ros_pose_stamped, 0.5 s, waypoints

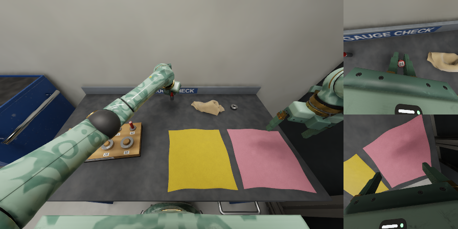R 379 -432 980, -1 -1 -100, -26 -97 1, 110. L 689 -6 913, 51 -19 -84, -35 -94 0, 14. Base. Head 0 50. Camera 152 0 1346, 64 0 -77, 0 -100 0
right_pose: {position: {x: 0.3794, y: -0.4322, z: 0.9799}, orientation: {x: 0.992, y: -0.129, z: -0.003, w: 0.004}}
right_gripper: {position: 0.1100}
left_pose: {position: {x: 0.6888, y: -0.0060, z: 0.9131}, orientation: {x: 0.944, y: -0.170, z: 0.280, w: 0.048}}
left_gripper: {position: 0.0144}
base: {forward: 0.0000, left: 0.0000, turn_left: 0.000}
head: {pan: -0.001, tilt: 0.871}

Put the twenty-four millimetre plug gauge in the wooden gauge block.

right_pose: {position: {x: 0.3793, y: -0.4320, z: 0.9800}, orientation: {x: 0.992, y: -0.129, z: -0.003, w: 0.004}}
left_pose: {position: {x: 0.6135, y: 0.1178, z: 0.9677}, orientation: {x: 0.952, y: -0.121, z: 0.278, w: 0.038}}
left_gripper: {position: 0.0000}
head: {pan: -0.002, tilt: 0.872}
